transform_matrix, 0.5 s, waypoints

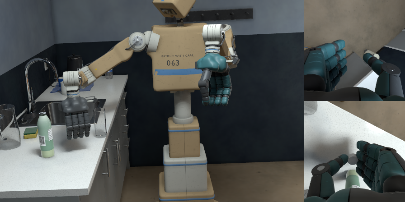R 473 -539 95, 6 1 -100, 92 39 6, 21, tips 0 -31 180, 43 16 183, 14 16 183, -14 16 183, -43 16 183. L 761 76 320, 35 -8 -93, 78 -53 34, 49, tips 0 39 180, 43 -35 184, 14 -35 184, -14 -35 184, -43 -35 184. Camera 2326 -108 772, -96 -3 -28, -2 100 -5
right matrix: -0.387 0.920 0.056 0.473 0.922 0.387 0.012 -0.539 -0.010 0.056 -0.998 0.095; gripper: 0.021; thumb: 0.000 -0.031 0.180; index: 0.043 0.016 0.183; middle: 0.014 0.016 0.183; ring: -0.014 0.016 0.183; little: -0.043 0.016 0.183
left matrix: 0.521 0.777 0.355 0.761 0.844 -0.529 -0.081 0.076 0.125 0.342 -0.932 0.320; gripper: 0.049; thumb: 0.000 0.039 0.180; index: 0.043 -0.035 0.184; middle: 0.014 -0.035 0.184; ring: -0.014 -0.035 0.184; little: -0.043 -0.035 0.184

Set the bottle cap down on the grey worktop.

right matrix: -0.369 0.929 0.025 0.466 0.929 0.369 -0.005 -0.531 -0.014 0.022 -1.000 0.041; gripper: 0.008; thumb: 0.000 -0.016 0.176; index: 0.043 0.011 0.181; middle: 0.014 0.011 0.181; ring: -0.014 0.011 0.181; little: -0.043 0.011 0.181
left matrix: 0.521 0.778 0.351 0.761 0.844 -0.532 -0.075 0.076 0.128 0.335 -0.934 0.320; ring: -0.014 -0.036 0.184
